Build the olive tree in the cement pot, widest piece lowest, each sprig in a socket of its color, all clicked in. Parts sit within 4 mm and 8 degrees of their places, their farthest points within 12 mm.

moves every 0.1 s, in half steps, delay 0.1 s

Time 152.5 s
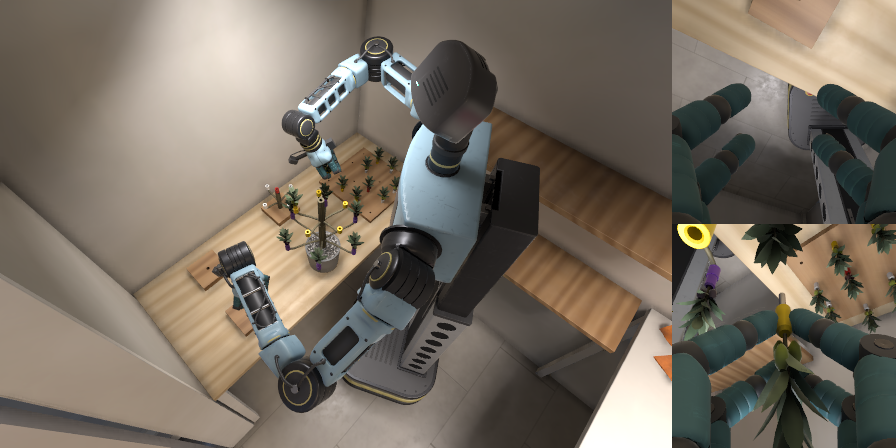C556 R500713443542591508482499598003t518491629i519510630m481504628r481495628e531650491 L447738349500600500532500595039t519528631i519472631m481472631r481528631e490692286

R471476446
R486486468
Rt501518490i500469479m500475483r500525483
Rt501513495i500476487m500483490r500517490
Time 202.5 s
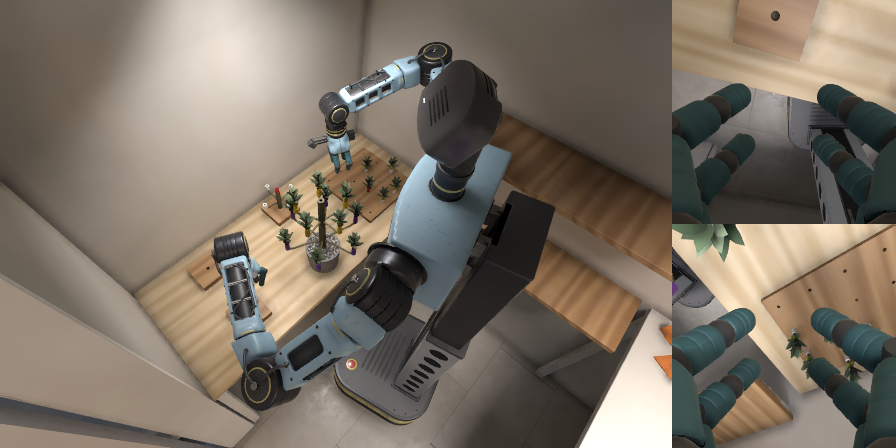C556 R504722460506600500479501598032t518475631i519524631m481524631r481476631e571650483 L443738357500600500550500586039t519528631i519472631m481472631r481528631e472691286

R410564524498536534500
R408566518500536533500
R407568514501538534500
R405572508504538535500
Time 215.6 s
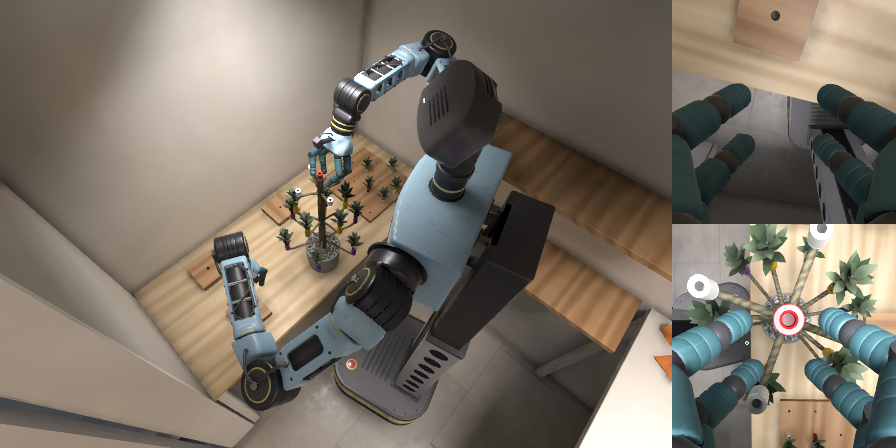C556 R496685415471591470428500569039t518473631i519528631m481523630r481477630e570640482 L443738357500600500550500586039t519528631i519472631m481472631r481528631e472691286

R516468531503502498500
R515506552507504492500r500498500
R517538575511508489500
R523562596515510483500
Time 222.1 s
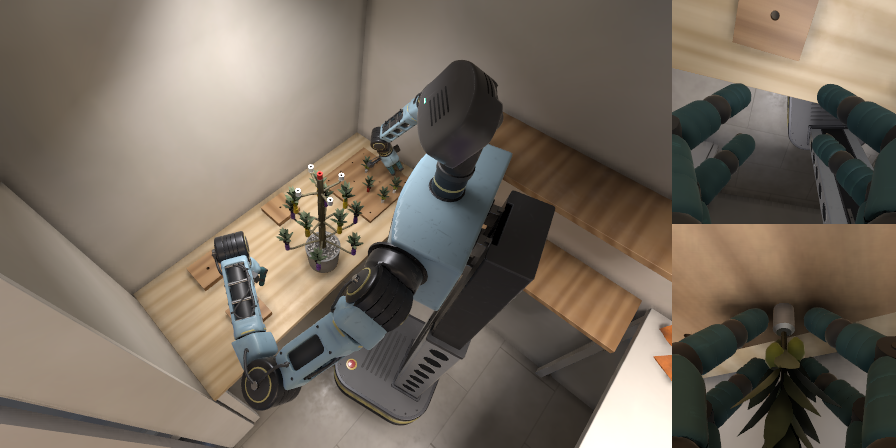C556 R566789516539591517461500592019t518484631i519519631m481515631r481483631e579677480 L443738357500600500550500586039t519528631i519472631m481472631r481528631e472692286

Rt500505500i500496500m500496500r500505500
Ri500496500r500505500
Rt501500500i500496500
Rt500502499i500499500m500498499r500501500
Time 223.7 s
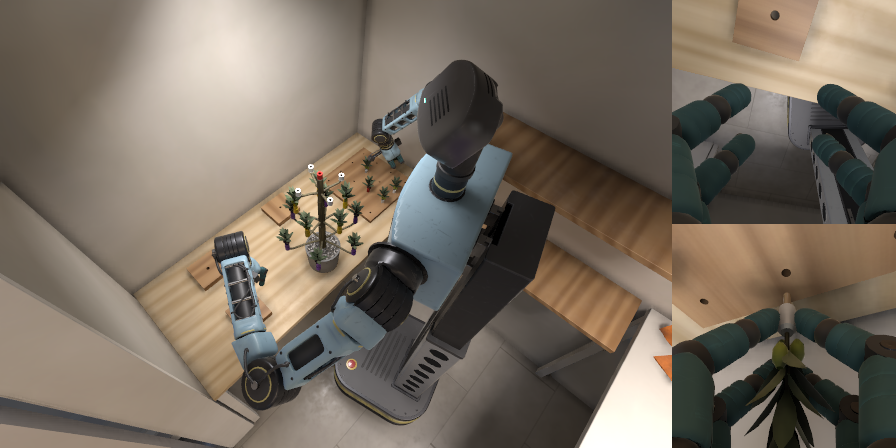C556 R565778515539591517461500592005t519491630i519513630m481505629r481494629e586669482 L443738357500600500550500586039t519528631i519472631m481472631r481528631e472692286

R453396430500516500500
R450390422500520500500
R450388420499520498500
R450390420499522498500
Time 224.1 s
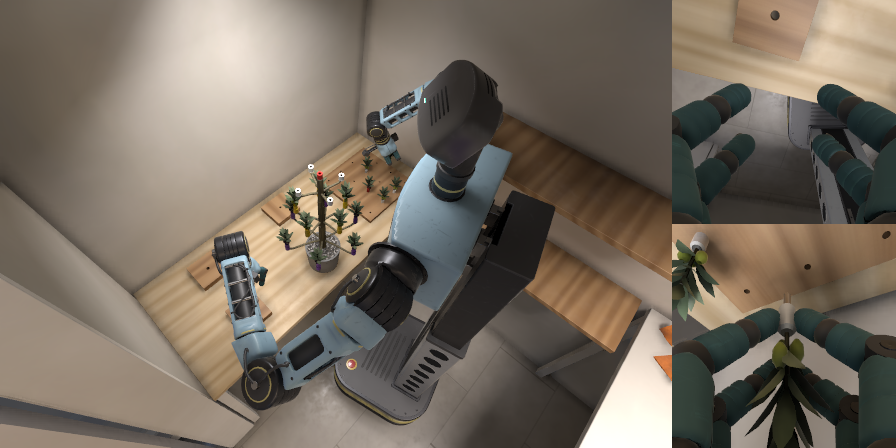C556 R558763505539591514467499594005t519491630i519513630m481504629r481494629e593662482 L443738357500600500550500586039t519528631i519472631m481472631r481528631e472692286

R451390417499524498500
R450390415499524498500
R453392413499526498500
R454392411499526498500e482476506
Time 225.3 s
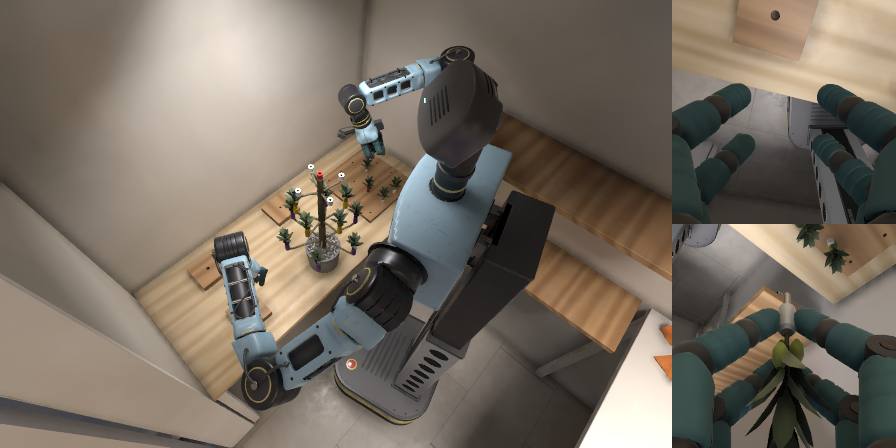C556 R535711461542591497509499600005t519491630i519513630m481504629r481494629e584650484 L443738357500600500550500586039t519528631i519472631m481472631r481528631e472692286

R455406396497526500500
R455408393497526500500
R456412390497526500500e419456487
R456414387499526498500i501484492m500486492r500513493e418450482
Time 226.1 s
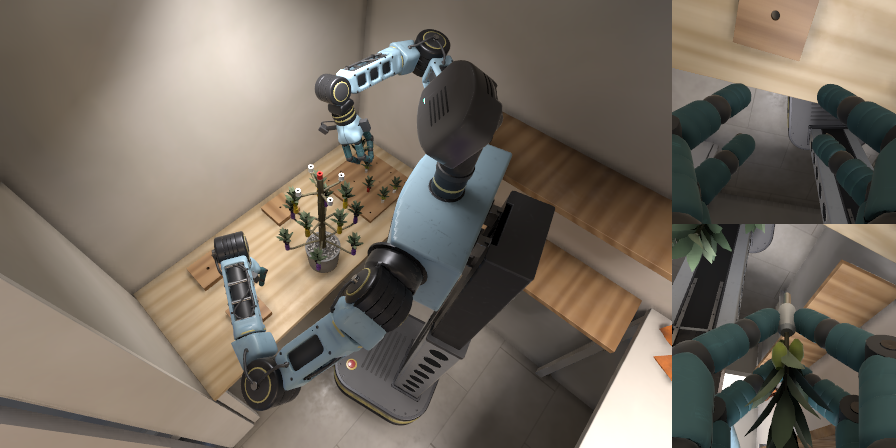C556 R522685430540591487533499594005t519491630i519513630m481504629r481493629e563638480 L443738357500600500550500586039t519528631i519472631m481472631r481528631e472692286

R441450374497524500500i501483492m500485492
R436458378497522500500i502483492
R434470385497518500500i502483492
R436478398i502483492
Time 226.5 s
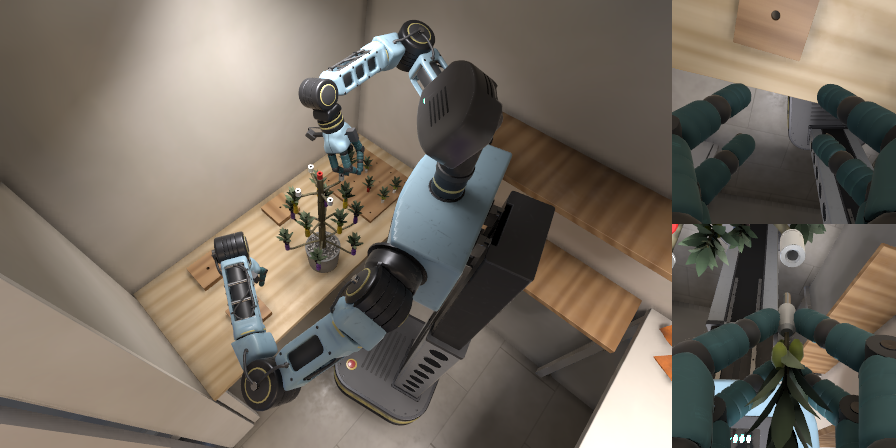C556 R513677411538591482544499590005t519491630i519512630m481504629r481493629e549628471 L443738357500600500550500586039t519528631i519472631m481472631r481528631e472692286

R448488419498508501500i502483492m500486492
R463494443i502483492
R479498466i502483492
R492498483i502483492
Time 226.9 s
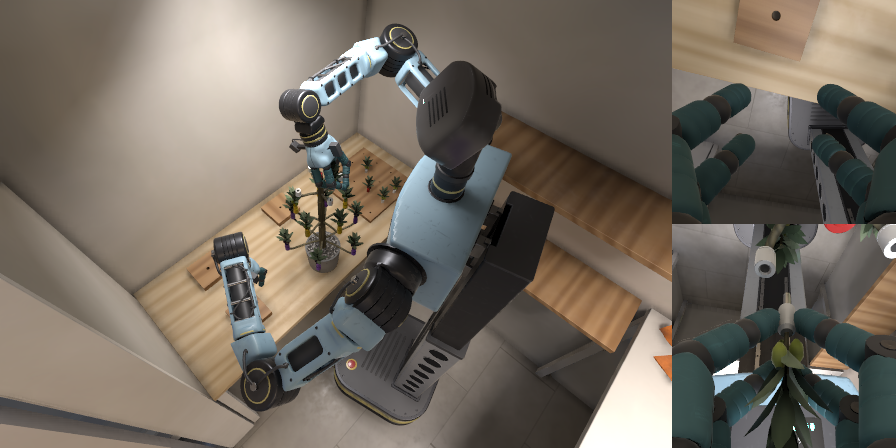C556 R503674397537591480549499587005t519491630i519512630m481504629r481493629e538626461 L443738356500600500550500586039t519528631i519472631m481472631r481528631e472692286

Rt500507497i502488495m500491496r500508496
Rt500503499i502493497m500496498r500504498
Ri502493497
Ri502493497
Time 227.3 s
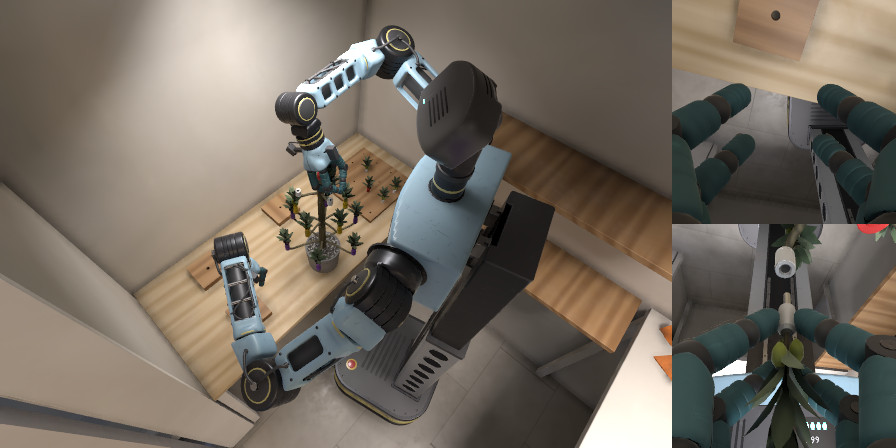C556 R502674395537591480550499587006t519491630i519513630m481505629r481493629e536626460 L443738357500600500550500586039t519528631i519472631m481472631r481528631e472692286

Rt500505498i502492497m500495498
Ri502492497
R504500502i502492497
R505500504i502492497
Ri502492497
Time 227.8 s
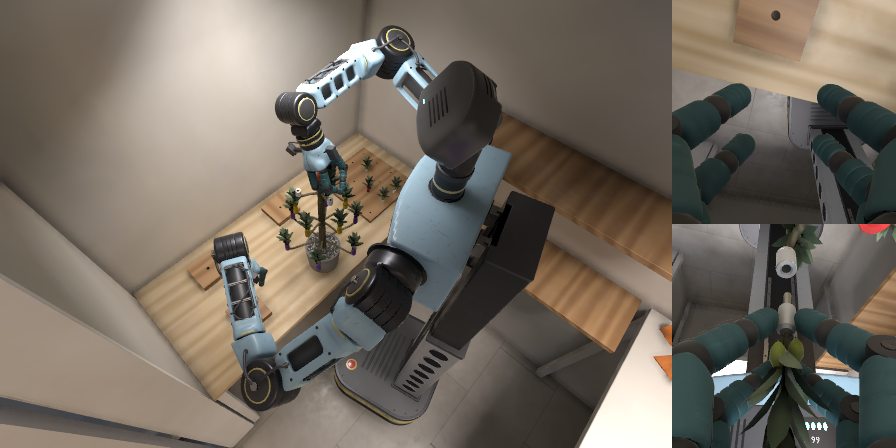C556 R502674395537591479550500587006t519490631i519513630m481505629r481493629e536626460 L443738356500600500550500586039t519528631i519472631m481472631r481528631e472692286

Ri502492497
Ri502492497
Ri503492497
Ri503492497
Ri503492497
R503506500i503492497
R500518500i503492497
R500528500i503492497
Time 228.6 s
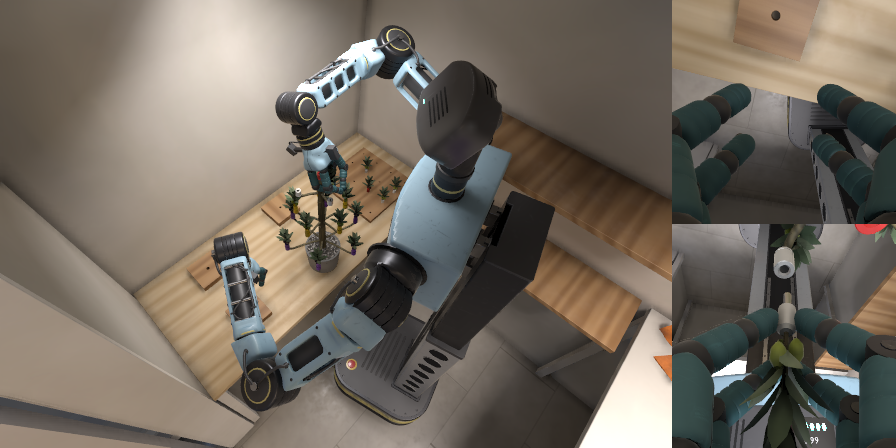C556 R502675395537591479550500587007t519490631i519513630m481505629r481493629e536626460 L443738356500600500550500586039t519528631i519472631m481472631r481528631e472692286

R500532500i503492497
R502530499t499505498i503492497
R503528500i503492497
R503524500i503492497
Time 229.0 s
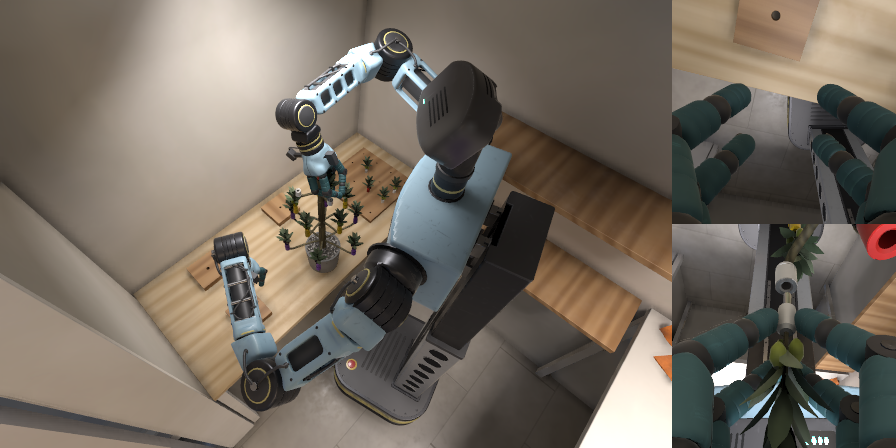C556 R502679395537591479549500587007t518490631i519513630m481505629r481493629e535629460 L443738357500600500550500586039t519528631i519472631m481472631r481528631e472692286

R503522500i503492497
R503522500i503492497
R503520500i503492497
R503516500i503492497
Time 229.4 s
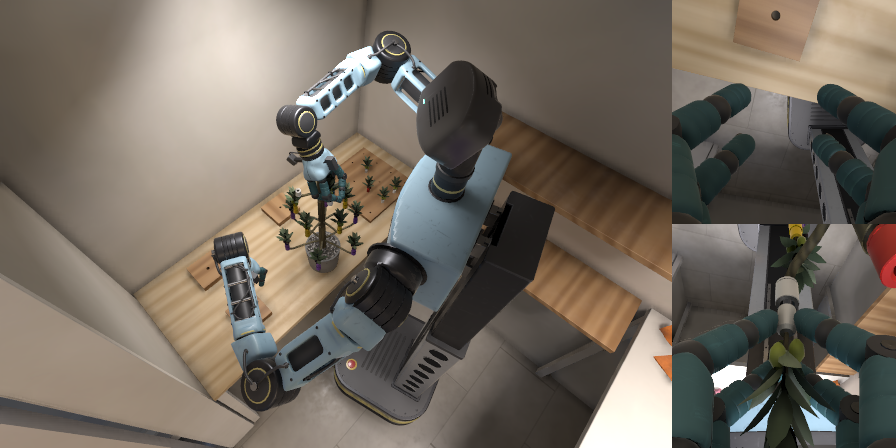C556 R502683395537591479550500587007t518490631i519513630m481505630r481493629e535630461 L443738357500600500550500586039t519528631i519472631m481472631r481528631e472692286

R503512500i503491497m500493497r500506498
R503506500t501508497i503488495m500490495r500509496
R503496500t501510496i503485493m500487493r500512494
R504490499t501511495i502482492m500485492r500514492
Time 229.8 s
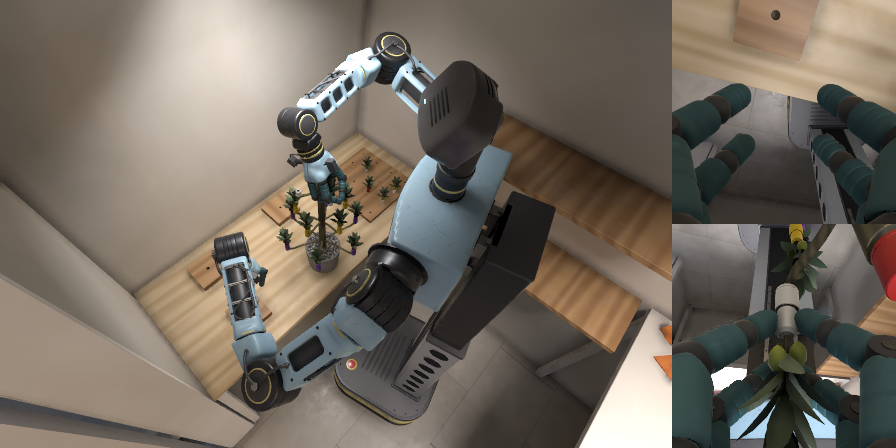C556 R502684395536591479550500587007t518490630i519514630m481505629r481493629e535630461 L443738356500600500550500586039t519528631i519472631m481472631r481528631e472692286

Rt500513494i502480490m500483490r500516491
R504492499t500515493i502478489m500481488r500518490
Ri502477489m500480488r500518490
Ri502477489
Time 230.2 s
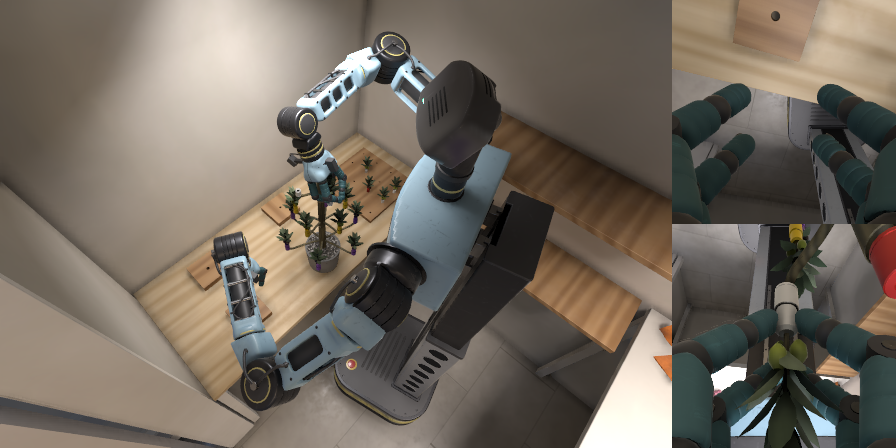C556 R502684395536591479549500587007t518490630i519513630m481505629r481494629e535630461 L443738357500600500550500586039t519528631i519472631m481472631r481528631e472692286

Ri502477489
Ri502478489
R504496499t500508497i501488495m500490495r500509496
R503498500t499500500i500500499m500499500r500499500
Rt500498500i500502500m500502500r500498500e499494496
Rt500496500i500504500m500504500r500496500
R503500500t501492500i500508501m500511500r500492501
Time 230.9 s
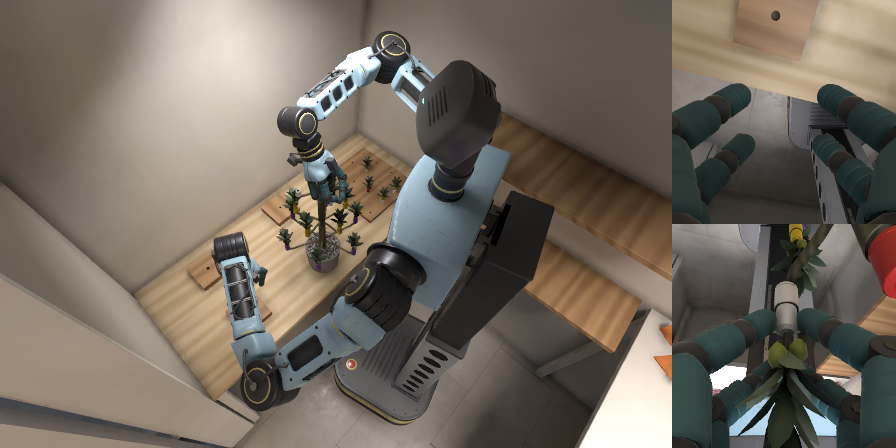C556 R502684395536591479550500587011t518488631i519515630m481507630r481492629e535630461 L443738357500600500550500586039t519528631i519472631m481472631r481528631e472692286

R503500500t500492500i500509500m500513500r500491501
R508496497i500504500m500513500r500491501
R518488491t500498500i500499500m500506500r500494501
R538472481500498500500t500489500i500507501m500512501r500486501
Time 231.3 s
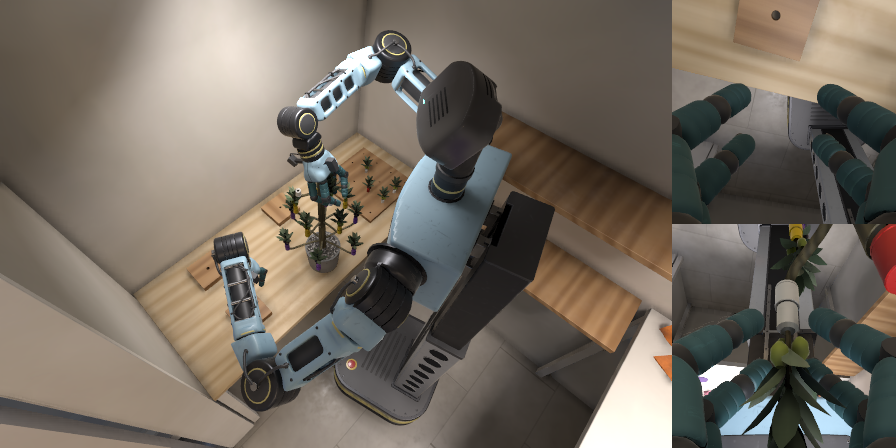C556 R502683394537591479550500587026t518480631i519522631m481521630r481483630e536629461 L443738357500600500550500586039t519528631i519472631m481472631r481528631e472692286

R559456472500496500500t500489501i500509501m500510501r500486501e522460498
R577452478500490500500t500490500e535450503
R590462501500484500500m500505500e546460517
R594484533499478498500e558484536
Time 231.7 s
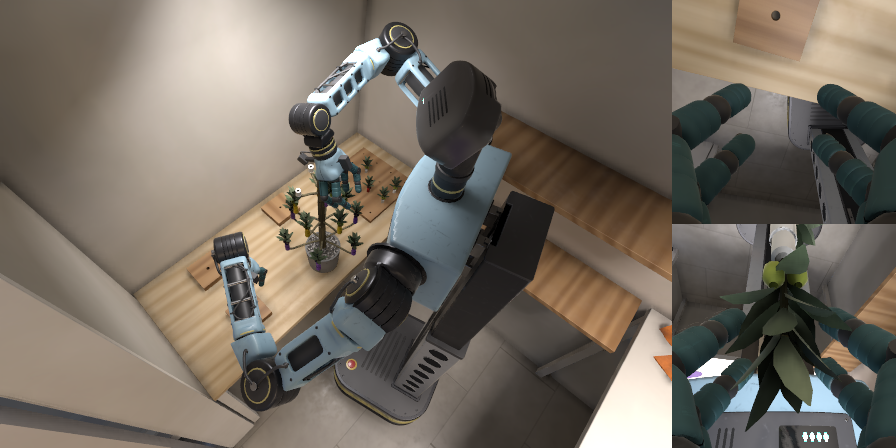C556 R511677391537591481547500588044t518470631i519529631m481529631r481470631e538624461 L443738356500600500550500586039t519528631i519472631m481472631r481528631e472692286

R594510569499470498500
R586536595499464498500
R578554607499460498500
R567570613502456499500
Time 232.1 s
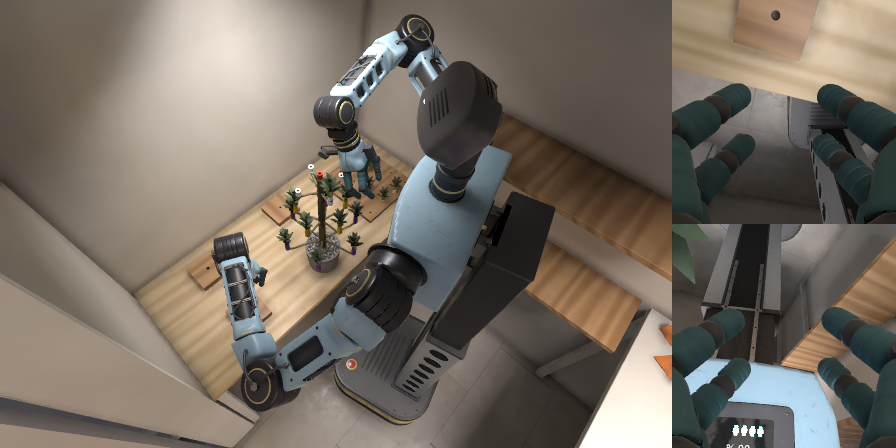C556 R524679402539591486532500595046t518469631i519531631m481531631r481469631e549624468 L443738357500600500550500586039t519528631i519472631m481472631r481528631e472692286

R558580612502454499500
R552588609502454499500
R545594607502454499500
R541598605502454499500
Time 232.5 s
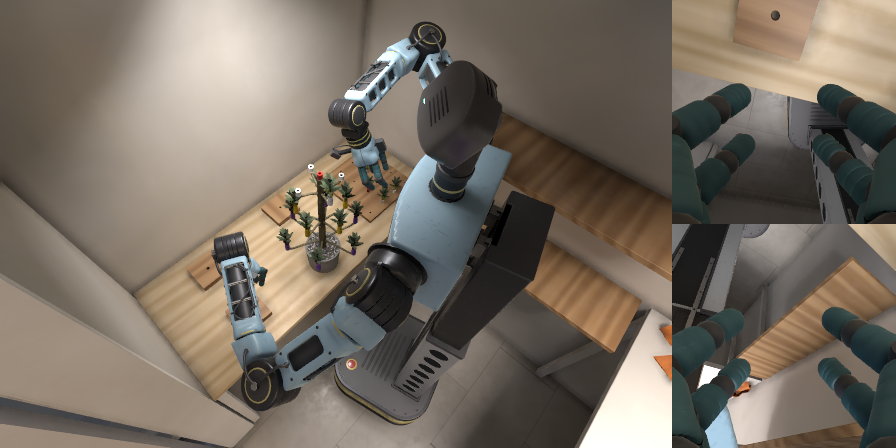C556 R533693422542591497506501600046t518469631i519531631m481531631r481469631e563635479 L443738357500600500550500586039t519528631i519472631m481472631r481528631e472692286

R538602605502454499500e561550524
R534604603503454500500
R533606601501456502500
R531610600501458502500
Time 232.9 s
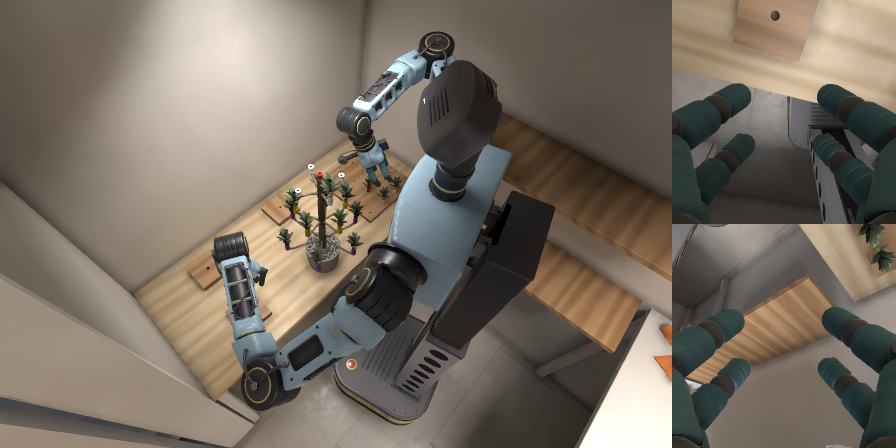C556 R538710439542591507482501598046t518469631i519531632m481531631r481469631e572643483 L443738357500600500550500586039t519528631i519472631m481472631r481528631e472692286

R532612597501460502500
R531612595503466500500
R531614595503474500500
R532614594
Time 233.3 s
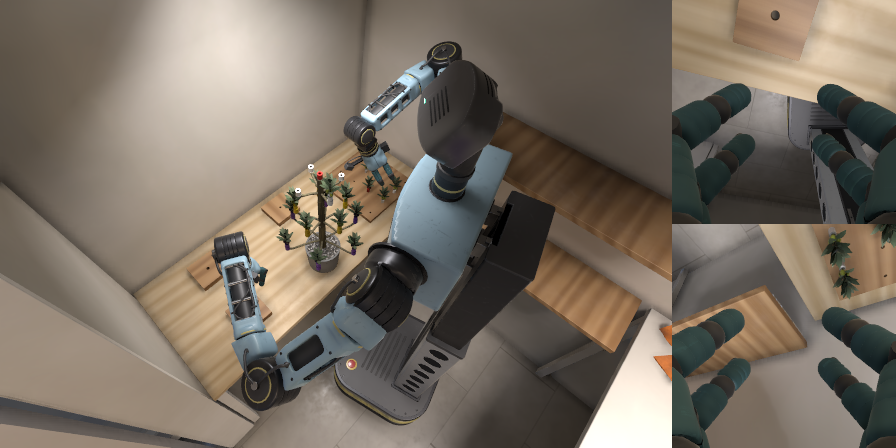C556 R542727454540591514464501593046t518469631i519531632m481531631r481469631e581651484 L443738357500600500550500586039t519528631i519472631m481472631r481528631e472692286

R535616594
R537614593e535540496
R538614595501496502500e529540495
R540610591e522536496
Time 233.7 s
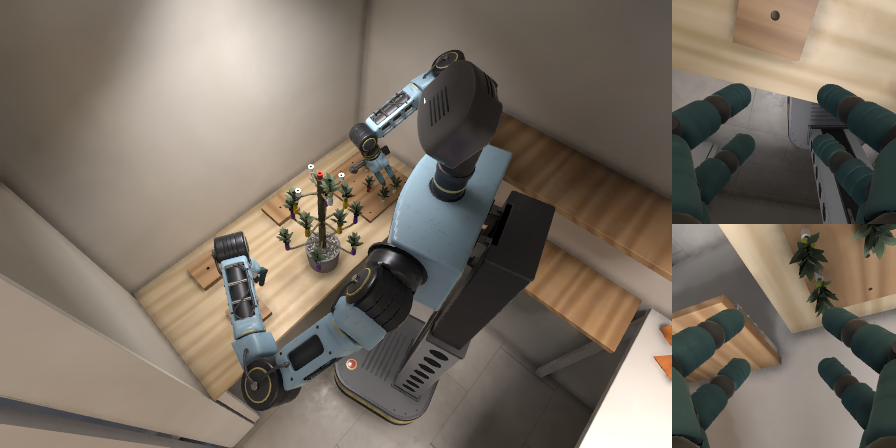C556 R546743467539591515462501592046t518469631i519531632m481531631r481469631e585655484 L443738357500600500550500586039t519528631i519472631m481472631r481528631e472692286

R539602586e512532496
R535584574
R528562556
R520540535
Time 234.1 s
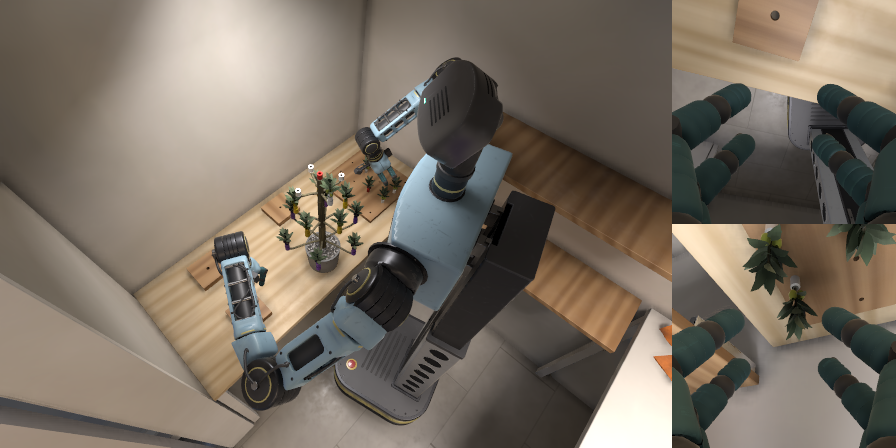C556 R551760481539591516461501592046t518469631i519531632m481531631r481469631e588661483 L443738357500600500550500586039t519528631i519472631m481472631r481528631e472692286

R512520519
hold
hold
hold
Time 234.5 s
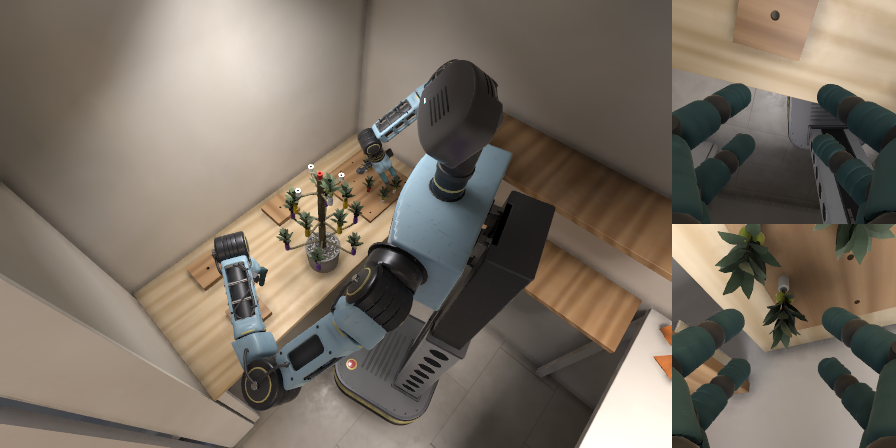C556 R552763484539591516460500592046t518469631i519531632m481531631r481469631e588662483 L443738357500600500550500586039t519528631i519472631m481472631r481528631e472692286

hold
hold
hold
R500500497
R499498496
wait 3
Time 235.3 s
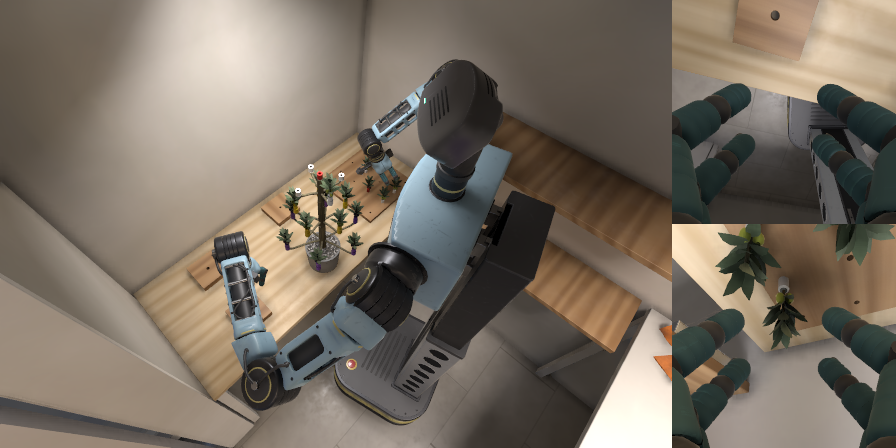C556 R552763483539591516460500592046t518469631i519531632m481531631r481469631e588662483 L443738357500600500550500586039t519528631i519472631m481472631r481528631e472692286

R502500499
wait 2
R512506503
R523512507
R537522512
R544530514
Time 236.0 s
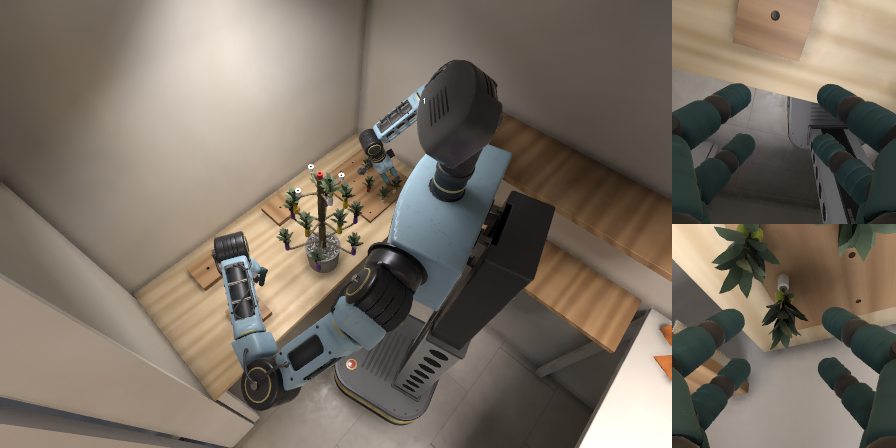C556 R555764484539591516461500592046t518469631i519531632m481531631r481469631e589662483 L443738357500600500550500586039t519528631i519472631m481472631r481528631e472692286

R547538515
R544546514e514520495
R534554512e499526496
R523560507e485532497
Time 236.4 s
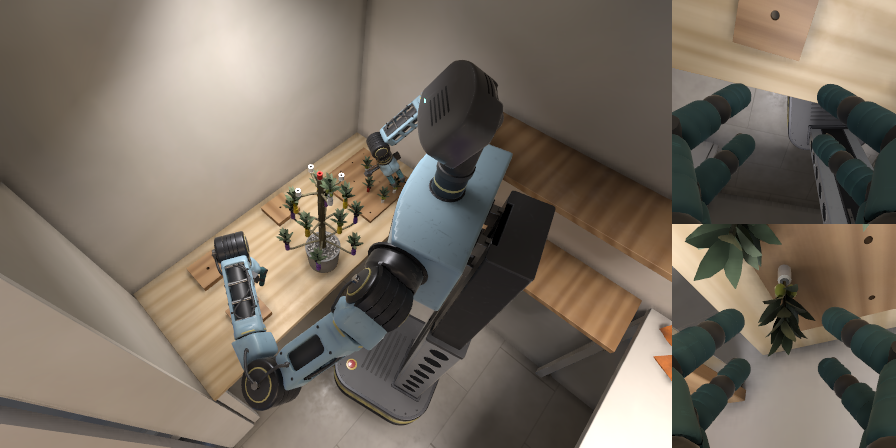C556 R562771487539591516461500592046t518469631i519531632m481531631r481469631e591665482 L443738357500600500550500586039t519528631i519472631m481472631r481528631e472692286

R512564503
R508564501
R512562503
R519558505
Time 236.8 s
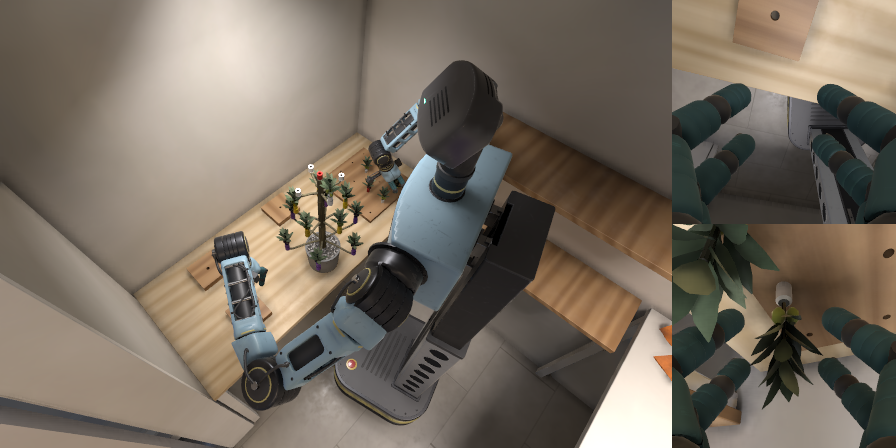C556 R563781488539591516461501592046t518469631i519531632m481531631r481469631e588669482 L443738357500600500550500586039t519528631i519472631m481472631r481528631e472692286

R522548506
R522536506t500505500i500494500m500495500r500505500
R515522503
R510512503t500505500m500495500r500505500
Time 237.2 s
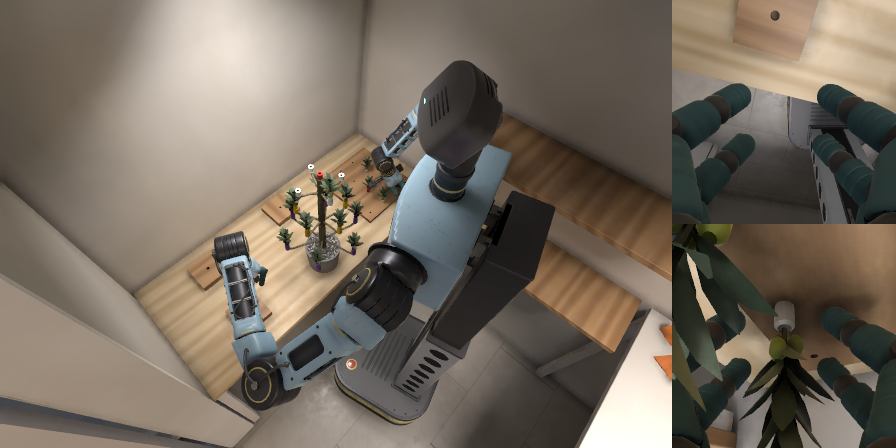C556 R566788489539591516461501592042t518471631i519529632m481530631r481470631e585673481 L443738357500600500550500586039t519528631i519472631m481472631r481528631e472692286

R506504501t500505500i500494500m500495500r500505500
Rt500505500i500494500m500495500r500505500
Rt500505500i500494500m500495500r500506500
Rt500505500i500494500m500495500r500505500
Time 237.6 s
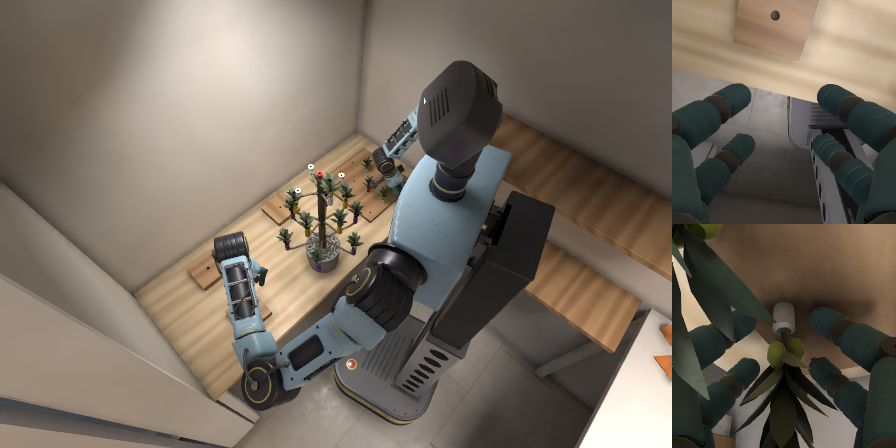C556 R567789489539591516460500592028t518478631i519522632m481523631r481477631e585674481 L443738357500600500550500586039t519528631i519472631m481472631r481528631e472692286

Rt500505500i500494500m500495500r500506500
Rt500505500i500494500m500495500r500506500
Rt500505500i500494500m500495500r500506500
Rt500505500i500494499m500495500r500506500
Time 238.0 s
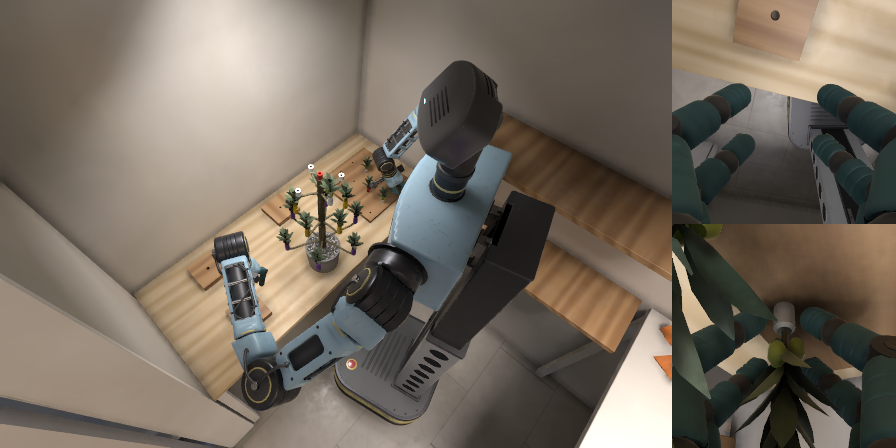C556 R567789489539591516460500592017t518483631i519516632m481518631r481483631e585673481 L443738357500600500550500586039t519528631i519472631m481472631r481528631e472692286

Rt500505500i500493499m500495500r500506500
Rt500505500m500495500r500505500
Rt501500500i500499500m500495500
Rt500506497i500490496m500492496r500508496
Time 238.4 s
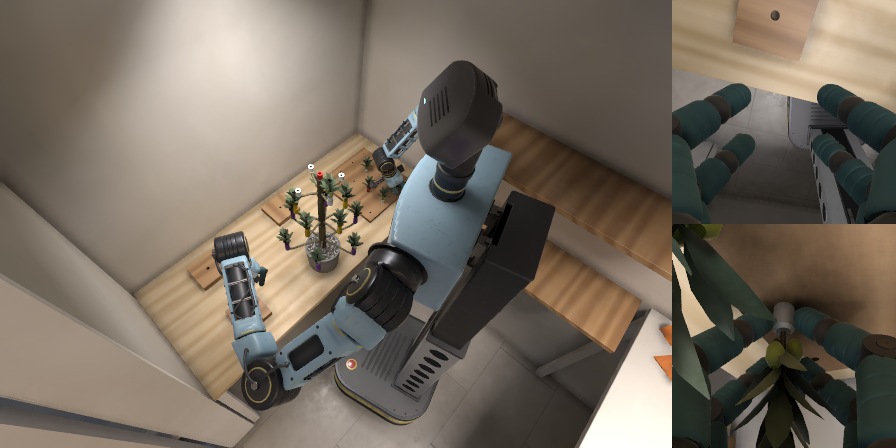C556 R567789489539591516460500592010t518487632i519513632m481513631r481489631e585673481 L443738357500600500550500586039t519528631i519472631m481472631r481528631e472692286

Rt500512494i500481491m500484492r500517491
Rt500517492i500474486m500478488r500523487
Rt500511495i500482491m500489494r500511494
Rt500506498i500489495m500496498r500504498
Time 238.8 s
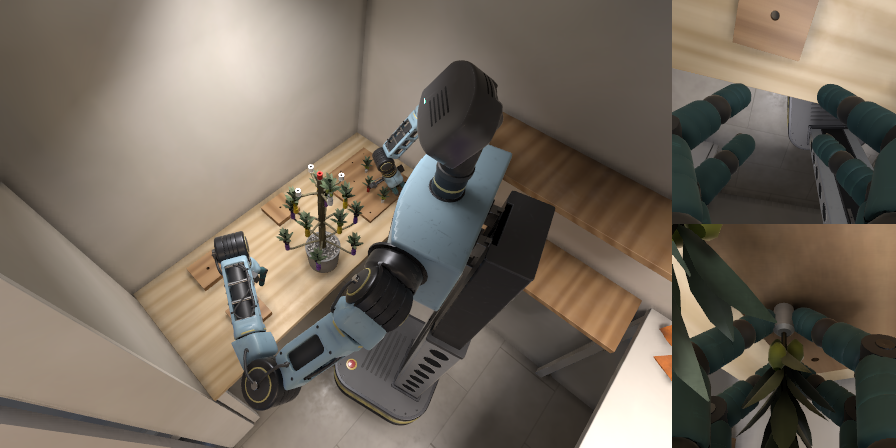C556 R567789489539591516460500592006t519489630i519511631m481506628r481495628e585674481 L443738357500600500550500586039t519528631i519472631m481472631r481528631e472692286

R502496499t500507497i500487494m500494497r500506497
R502484499t500509496i500483492m500490495r500510495
R502468499t500510495i500482491m500489494r500511494
R500444497t500511496i500481491m500488495r500512494
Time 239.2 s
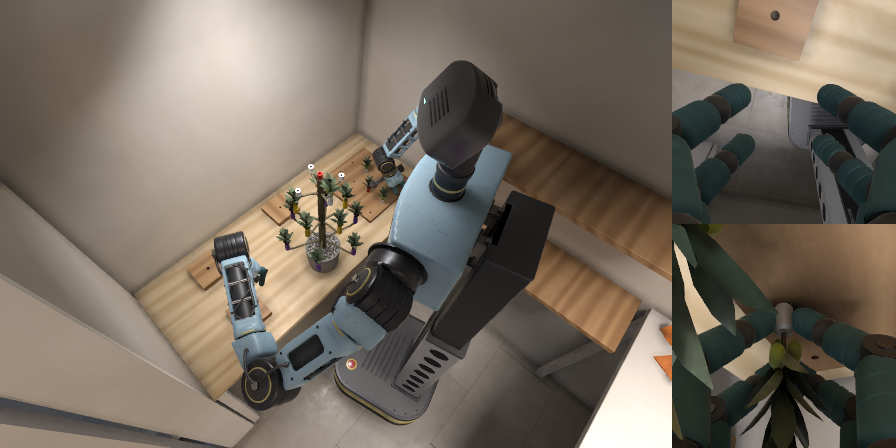C556 R567787489539591516461500592006t519489630i519511631m481507628r481495628e586672481 L443738357500600500550500586039t519528631i519472631m481472631r481528631e472692286

R496422495m500488494
R485400484t500513495i500478489m500485493r500515492
R469386473t500515493i500475486m500482490r500518489
R454378460t500517492i500472484m500480488r500521488
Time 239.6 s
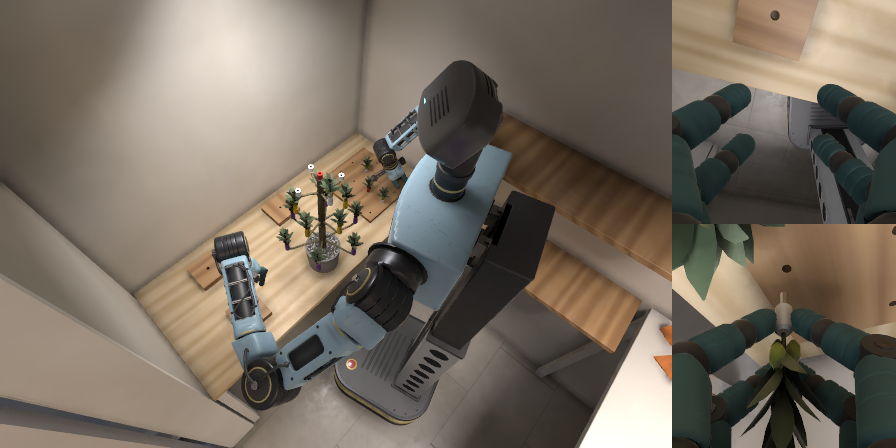C556 R566776488538591516460500592005t519489630i519511630m481506628r481495628e592667481 L443738357500600500550500586039t519528631i519472631m481472631r481528631e472692286

R444376450t500518490i500471482m500478486r500523485e514466502
R437376445t500520489i500469480m500476484r500524483
R432378441500496497500t500521488i500468478m500474482r500526482
R429380441500488497500t500520489
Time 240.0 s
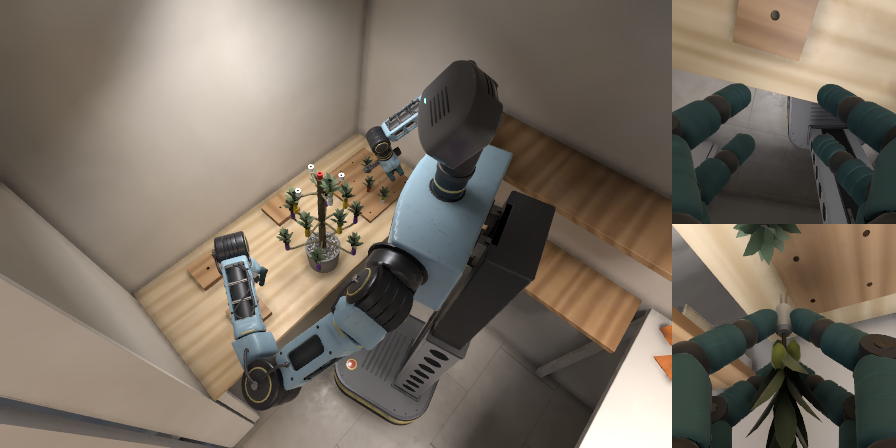C556 R557757481538591517460500592004t519490629i519510630m481506628r481496628e597661482 L443738357500600500550500586039t519528631i519472631m481472631r481528631e472692286

R426382441500478497500
R424384440500470500500i500467478
R424384440500466500500
R421384440500464500500e430472511
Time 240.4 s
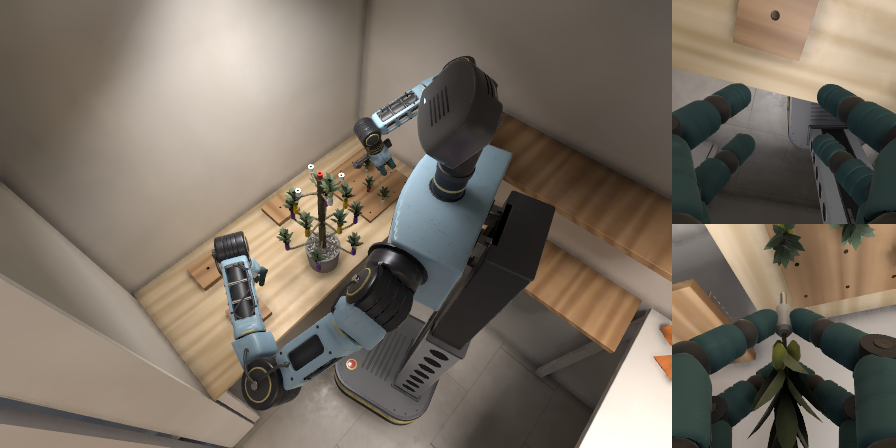C556 R545738472536591521450500586003t519490629i519510630m481506628r481496628e593659483 L443738357500600500550500586039t519528631i519472631m481472631r481528631e472692286

R421386440500462497500
R418388440500462497500
R418388440500460497500
R417390438500460500500e400448491
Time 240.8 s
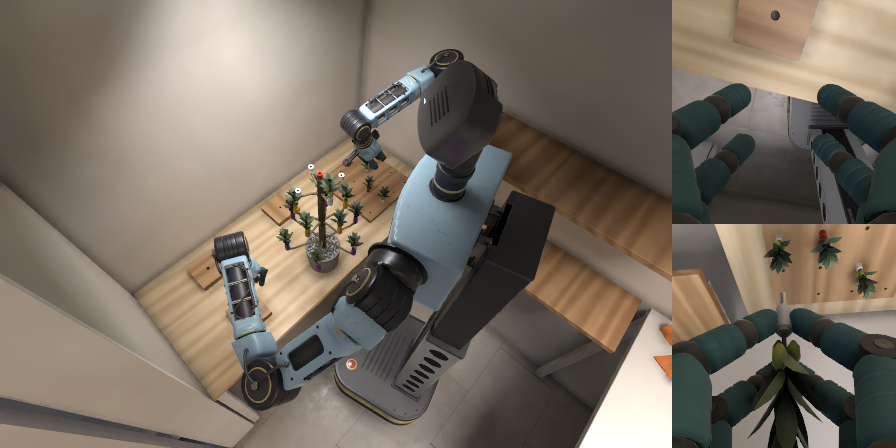C556 R531718461531591529431500573003t519490629i519510630m481506628r481496628e578653484 L443738357500600500550500586039t519528631i519472631m481472631r481528631e472692286

R415390436500460500500e399428484
R414392435500460500500e396404470
R413394433500462500500e404386458
R413398433500462500500e409386444
